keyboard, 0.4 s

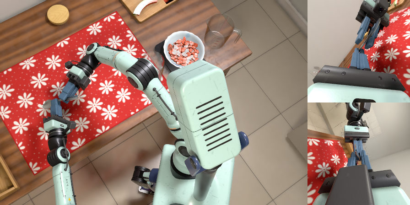R -225 1467 513, -51 7 -86, -28 -96 9, 19. L -260 1481 498, -15 15 98, 58 81 -4, 3. Camera 1658, 8 94 32, 100 -8 0

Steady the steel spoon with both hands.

R> d10 r2 w17 i1 j1 z4 L> x3
